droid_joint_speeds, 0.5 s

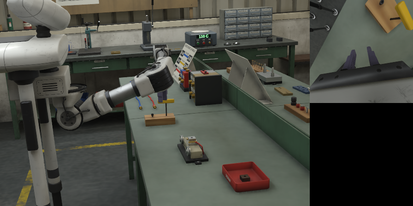R joints 12 109 -82 96 111 -96 122, 633 314 165, -1 -1 -100, 58 82 -1, 34. Torso joints 588. Base. Camera 388 -1581 675, 11 96 -27, 99 -12 -5

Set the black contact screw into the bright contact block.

[-0.67, -0.05, -0.11, -0.50, -0.12, -0.06, -0.64, 0.72, 0.000, 0.000, 0.000, 0.000]
